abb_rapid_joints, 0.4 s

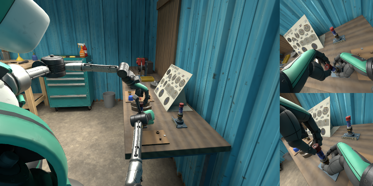R joints 48 2 -46 77 12 -39 88, 639 153 58, 21 82 -53, 97 -25 0, 14, tips 15 27 124, 15 67 125, 6 45 63, -10 43 56, -22 42 50. L joints 105 43 -96 89 70 -59 43, 640 157 133, -1 1 -100, -99 17 1, 16, tips 16 -31 124, 24 -62 125, 6 -62 125, -10 -40 59, -21 -39 54. Torso joints 207. Camera 124 -395 475, 63 69 -35, 74 -67 2
T_ROB_R: MoveAbsJ [47.6,2.0,-46.1,76.7,11.6,-38.8,87.6], vmax, fine, tool0;
T_ROB_R: g_MoveTo 13.7;
T_ROB_R: Set_thumb [15.1,27.1,123.6];
T_ROB_R: Set_index [15.5,66.6,124.7];
T_ROB_R: Set_middle [6.3,44.9,62.9];
T_ROB_R: Set_ring [-9.9,43.0,55.8];
T_ROB_R: Set_little [-21.9,42.0,50.4];
T_ROB_L: MoveAbsJ [105.3,43.3,-96.2,89.0,70.2,-59.4,42.6], vmax, fine, tool0;
T_ROB_L: g_MoveTo 16.2;
T_ROB_L: Set_thumb [15.9,-31.1,124.0];
T_ROB_L: Set_index [23.6,-62.2,125.1];
T_ROB_L: Set_middle [6.0,-62.2,125.3];
T_ROB_L: Set_ring [-9.7,-39.8,59.5];
T_ROB_L: Set_little [-21.0,-39.4,53.9];
Set_torso [207.2];

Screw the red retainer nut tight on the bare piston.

T_ROB_R: MoveAbsJ [47.6,2.0,-46.2,76.5,11.6,-38.6,87.6], vmax, fine, tool0;
T_ROB_R: g_MoveTo 0.0;
T_ROB_R: Set_thumb [17.4,48.1,117.8];
T_ROB_R: Set_index [18.9,46.2,118.7];
T_ROB_R: Set_middle [6.3,45.0,62.8];
T_ROB_R: Set_ring [-10.2,42.4,56.2];
T_ROB_R: Set_little [-21.4,41.5,50.7];
T_ROB_L: MoveAbsJ [97.7,42.3,-85.9,74.3,101.2,-57.8,-22.0], vmax, fine, tool0;
T_ROB_L: g_MoveTo 1.2;
T_ROB_L: Set_thumb [15.9,-43.7,120.1];
T_ROB_L: Set_index [22.5,-55.7,123.2];
T_ROB_L: Set_middle [6.2,-55.7,122.0];
T_ROB_L: Set_ring [-9.7,-40.0,58.2];
T_ROB_L: Set_little [-21.0,-40.4,51.8];
